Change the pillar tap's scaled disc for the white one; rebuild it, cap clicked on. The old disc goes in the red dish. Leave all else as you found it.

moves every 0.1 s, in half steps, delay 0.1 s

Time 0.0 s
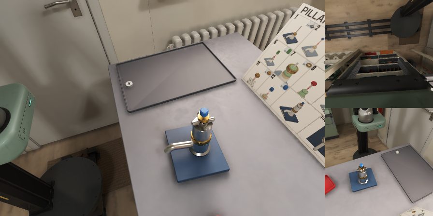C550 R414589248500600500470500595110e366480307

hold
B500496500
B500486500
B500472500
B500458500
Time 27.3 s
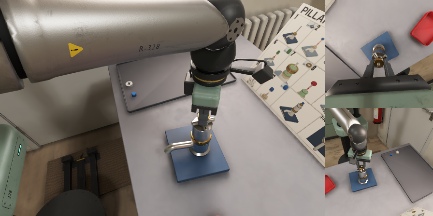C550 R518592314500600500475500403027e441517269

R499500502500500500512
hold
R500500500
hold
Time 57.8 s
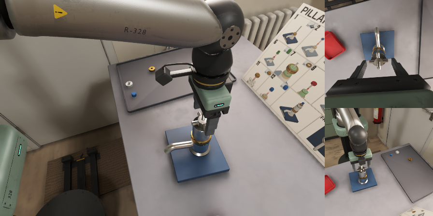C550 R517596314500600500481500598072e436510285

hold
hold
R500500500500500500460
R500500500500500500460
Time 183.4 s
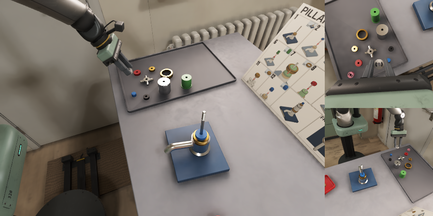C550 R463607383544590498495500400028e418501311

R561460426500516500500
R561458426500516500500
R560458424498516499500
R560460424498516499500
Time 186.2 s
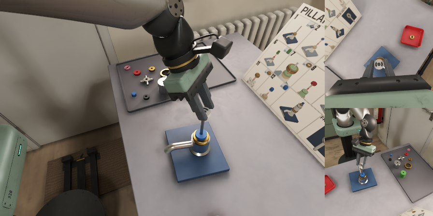C550 R519589313537590476447500415028e427501282

R500554500
R500554500e520518497
R500554500
R500550500
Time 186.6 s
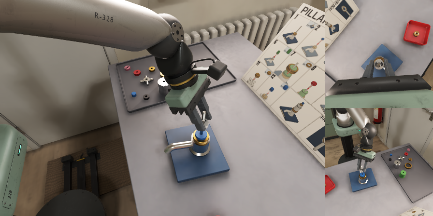C550 R519601313537590476447499415028e431505282

R499540502
R500528500
R500520500
R500512500
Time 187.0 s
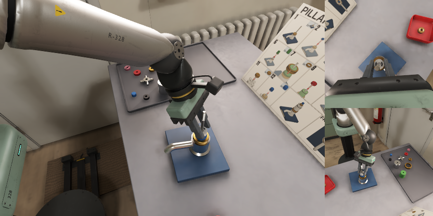C550 R519608313537590476447500415028e434507283

R500506500
hold
hold
R498502499502500501517
hold
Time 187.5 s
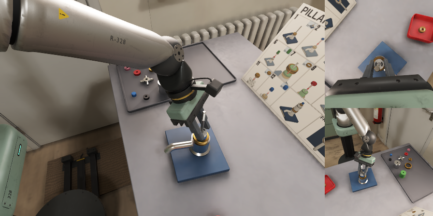C550 R519608313537590477447500415033e434507283

R500502500
hold
hold
hold
R500486500
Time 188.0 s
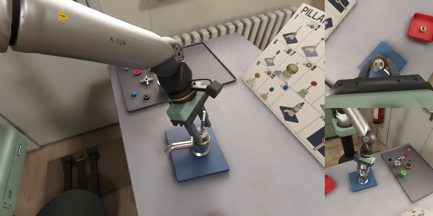C550 R519609313537590477447500415045e434508283

R500466500
R500438500
R500416500
R501402498
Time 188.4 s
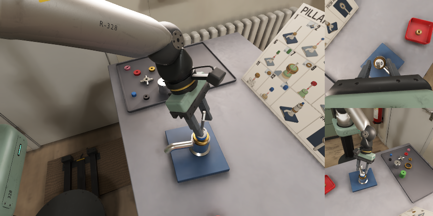C550 R519596313537590477447500415045e429503282

R498400501
R489416516
R480438534
R464472558
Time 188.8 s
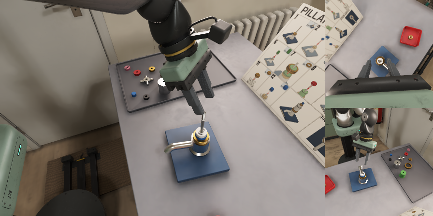C550 R517577317537590477447500415045e423497282

R450504579
R443520588
R443526588500502500497e499504537
R443528588500502500497
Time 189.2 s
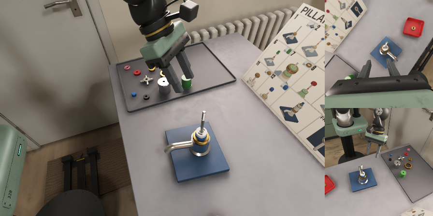C550 R505580335537590477447500415042e421496290

R445532588
R446532586
R446532584
R444532586
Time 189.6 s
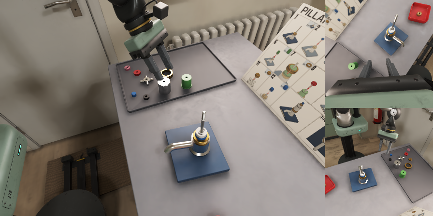C550 R492587354537590477447500416042e421499301

R443532588
R444534586
R446534586
R446534586e504534557
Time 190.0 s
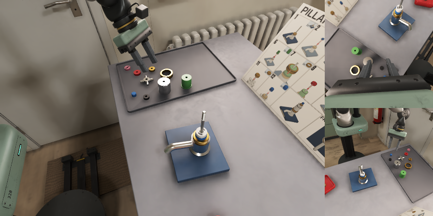C550 R480594373537590477447500415042e421504313

R446534586e502538559
R444534584e497538562
R444534586
R446534586
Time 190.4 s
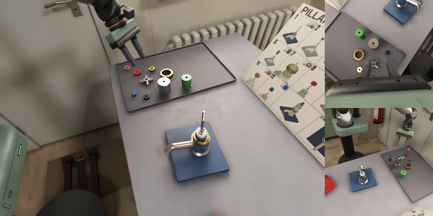C550 R468602392537590477446500416042e421512327

R446534586
R444534586
R446534584
R450542577
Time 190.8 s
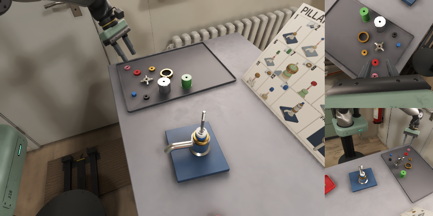C550 R456609411537590477446500416042e416524342

R459552563
R476558539
R492556514
R499540502
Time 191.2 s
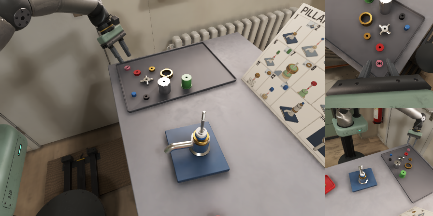C550 R450621420537590476446500416042e413535351

R498526501500500500500
R500512500
hold
hold
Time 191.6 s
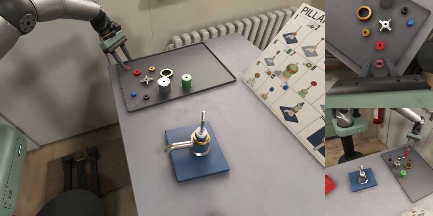C550 R450625420537590476446500416042e413537352

hold
R500508500e507506496
R500518500
R502524499
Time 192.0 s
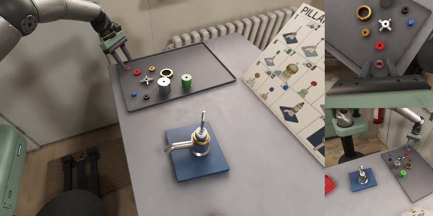C550 R450627420537590476446500416042e414538352

R500522500
R500518500
R500512500
hold
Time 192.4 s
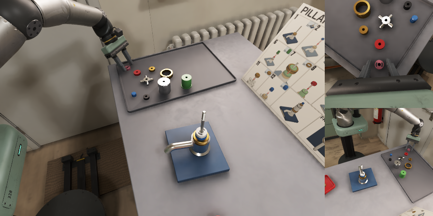C550 R450631420537590476446500416042e414540353

hold
R500500500
hold
R500500500500500500460
R500500500500500500460
R500500500500500500470
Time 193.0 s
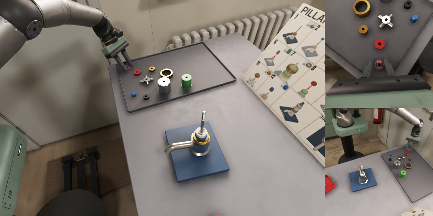C550 R450631420537590476446500416025e414540353

hold
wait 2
R500486500
R500468500
R500442500
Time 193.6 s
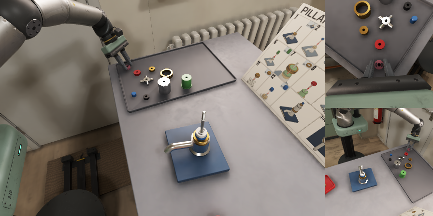C550 R450628420537590477446500416025e414538352

R503424497
R515420477
R530430455
R542448433500498500500
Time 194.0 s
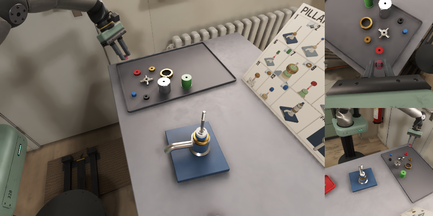C550 R453611415537590477446500416025e415527346

R550462423
R553466418e528450431
R556466416499498502500
R556468416
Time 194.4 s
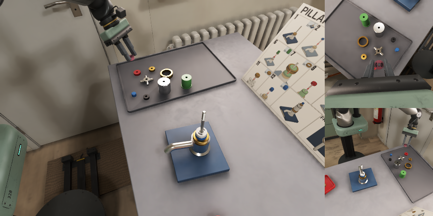C550 R465603397537590477448500415025e420515330

R553468418500498500500
R553466418
R554466416498498499500
R554468416
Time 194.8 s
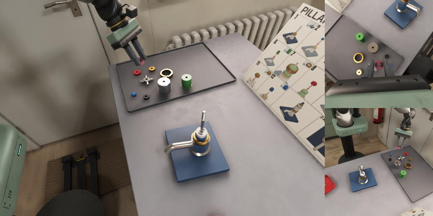C550 R477596379538590478449500414025e421506316

R553468418
R553466418500498500500
R554466416
R554468416500498500500e500482442
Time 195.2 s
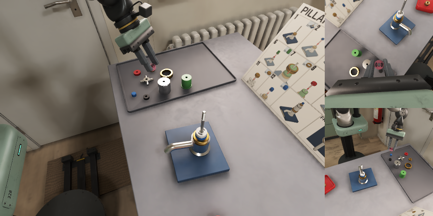C550 R489589360538590478450500413025e421499304

R555470418
R556470416500498500500
R554468416
R554470416500498500500
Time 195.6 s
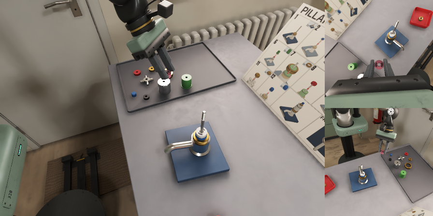C550 R501582342538590479452500412025e420496293

R556472416
R556474416500498500500
R554480416
R550492423
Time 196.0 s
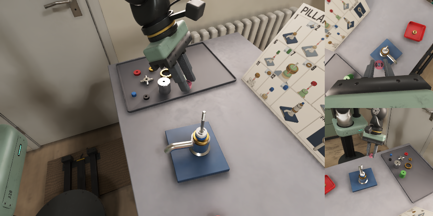C550 R513576323538590480453500412025e421496284

R542508435
R527526458499498498500
R512534479
R504526495500500500500
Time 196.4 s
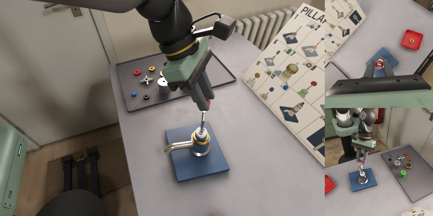C550 R519581313539590480454500411025e424498280

R502514501
R500506500
hold
hold
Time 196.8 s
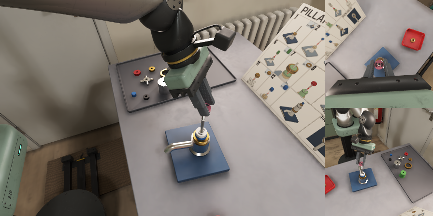C550 R519583313539590480453500411025e425499280

hold
R499506502e506504493
R499514502
R500522500
R500526500
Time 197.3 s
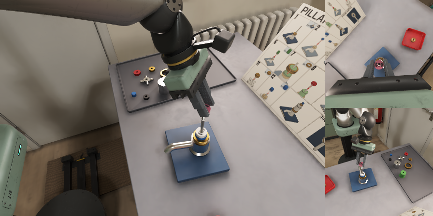C550 R519585313539590480453500411025e426500279

R500540500
R500554500
R500560500
R500558500
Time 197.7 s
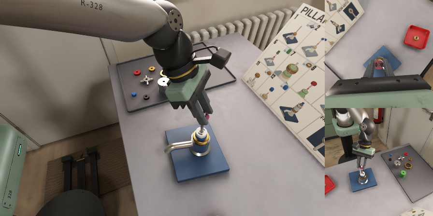C550 R519595313539590479453500412025e429503280

R500546500
R498536499
R500524500
R500516500
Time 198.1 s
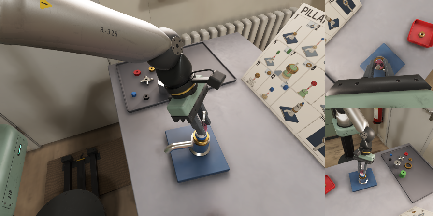C550 R519605313539590480454500411025e432506282

R500508500
hold
hold
R500502500500500500518
hold
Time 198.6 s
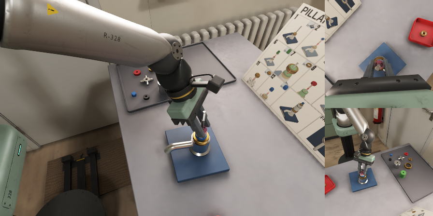C550 R519606313539590480453500411025e432506282

hold
hold
hold
hold
R500488500
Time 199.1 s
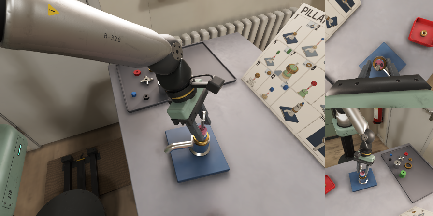C550 R519606313539590480453500411043e432506282

R500472500
R500446500
R500424500
R500410500
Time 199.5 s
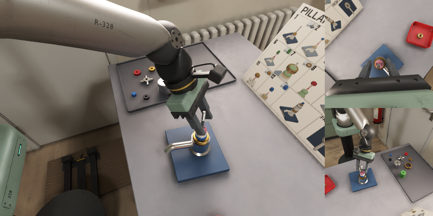C550 R519595313539590480454500411043e428502281

R499406502
R490420514
R476440533
R458474557500502500500
